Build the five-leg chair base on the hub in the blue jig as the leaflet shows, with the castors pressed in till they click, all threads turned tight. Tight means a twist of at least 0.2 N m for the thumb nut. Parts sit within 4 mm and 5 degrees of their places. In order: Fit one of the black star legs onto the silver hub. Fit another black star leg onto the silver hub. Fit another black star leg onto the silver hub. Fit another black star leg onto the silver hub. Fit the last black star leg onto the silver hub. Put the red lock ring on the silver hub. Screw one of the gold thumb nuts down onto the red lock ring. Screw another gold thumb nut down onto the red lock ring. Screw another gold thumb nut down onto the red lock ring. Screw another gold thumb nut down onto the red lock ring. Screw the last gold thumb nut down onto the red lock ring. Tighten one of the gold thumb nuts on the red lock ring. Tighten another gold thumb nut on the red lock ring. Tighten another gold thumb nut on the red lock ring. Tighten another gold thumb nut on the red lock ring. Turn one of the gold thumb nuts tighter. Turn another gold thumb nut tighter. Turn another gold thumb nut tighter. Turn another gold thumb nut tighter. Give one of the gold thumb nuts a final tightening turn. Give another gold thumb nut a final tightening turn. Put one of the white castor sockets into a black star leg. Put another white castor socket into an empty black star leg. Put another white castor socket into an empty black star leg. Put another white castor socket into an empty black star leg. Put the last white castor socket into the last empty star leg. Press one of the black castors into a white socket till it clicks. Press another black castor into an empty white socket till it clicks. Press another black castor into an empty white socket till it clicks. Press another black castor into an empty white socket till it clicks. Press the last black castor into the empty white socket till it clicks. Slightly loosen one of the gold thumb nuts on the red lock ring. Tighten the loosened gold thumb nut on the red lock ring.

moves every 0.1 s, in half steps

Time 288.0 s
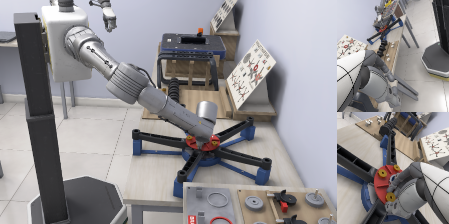C527 R540680541500600500517500599018t516533634i526567636m507567635r488547560e473590481 L411625779500600500447500585004t517464622i519434624m507453580r489457571e335552752

R496498500t500499500i500501500m500501500
hold
R496494500t500499500m500501500
R496474503i500501500m500502500
R499454511t500497500i500503500m500503500
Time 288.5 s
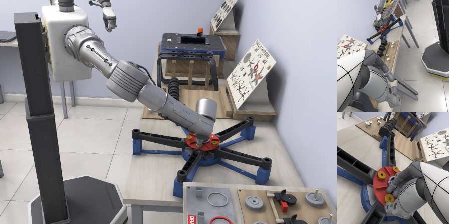C527 R540677541500600500517500599022t515531634i526569635m507568635r488547560e473588480 L411625779500600500447500585004t517464622i519434624m507453580r489457571e335552752

R505444537500498500500t499494500i500507500m500508500r500499503
R512446566500496500500t499495500r501497507
R515464588500494500500r501497507
R514484603502494501500i499502500r500498507
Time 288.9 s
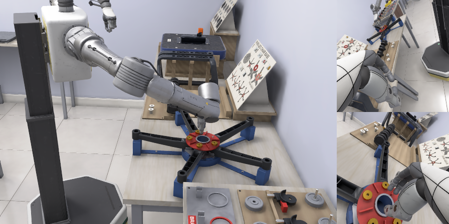C527 R543668556500600500513500599034t514526634i526575635m507576635r489544567e477585483 L411625779500600500447500585004t517464622i519434624m507453580r489457571e335552752

R511496609502494501500
R506498609500494500500r500500503
R501498610500492500500
R496496612501492498500
